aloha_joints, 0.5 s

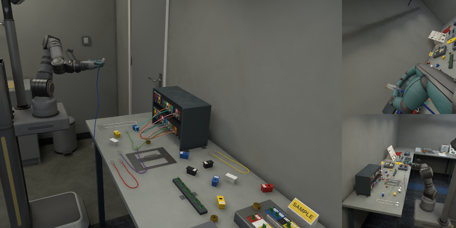R joints 117 -36 39 140 119 78 -17, 354 -225 431, 93 37 5, 37 -93 -2, 2, tips 15 28 91, 15 47 92, 6 38 53. Torso joints 585. Base. Camera 13 -1638 706, 44 82 -36, 89 -46 5
[2.045, -0.633, 0.674, 2.448, 2.070, 1.365, -0.298, 0.03, 0.015, 0.028, 0.091, 0.015, 0.047, 0.092, 0.006, 0.038, 0.053, 0.585, 0.000, 0.000, 0.000]

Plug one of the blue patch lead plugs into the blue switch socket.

[1.942, -0.975, 0.563, 2.441, 2.174, 1.089, 0.085, 0.00, 0.017, 0.044, 0.082, 0.019, 0.032, 0.081, 0.006, 0.038, 0.053, 0.585, 0.000, 0.000, 0.000]
